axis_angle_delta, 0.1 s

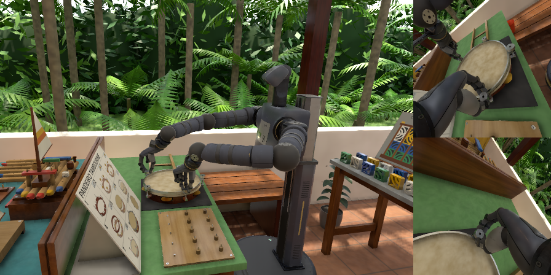R 707 31 71, 0 1 -100, 85 -53 0, 16, tips 14 31 124, 24 63 125, 6 61 124, -10 41 57, -22 41 52. L 538 245 70, 0 0 -100, -41 91 0, 16, tips 17 -32 124, 23 -62 124, 6 -63 125, -10 -42 57, -22 -41 51. Base. Camera 652 1300 581, -17 -95 -26, -98 17 4

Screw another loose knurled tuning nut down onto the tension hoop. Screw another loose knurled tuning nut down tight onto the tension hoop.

right position: 0.0 0.0 0.0; rotation: -0.16 0.05 -0.99 2.4; gripper: 0.1; thumb: 0.3 1.4 -0.4; index: -0.1 -0.8 -0.2; middle: 0.0 -0.5 -0.2; ring: 0.0 0.1 -0.1; little: 0.0 0.0 0.0
left position: 0.1 -0.1 0.0; rotation: 0.00 0.00 -1.00 24.7; gripper: 0.1; thumb: 0.0 -1.5 -0.5; index: -0.1 0.6 -0.1; middle: 0.0 0.7 -0.3; ring: -0.1 -0.1 -0.1; little: 0.0 0.0 0.0
base: 0.0 0.0 0.0
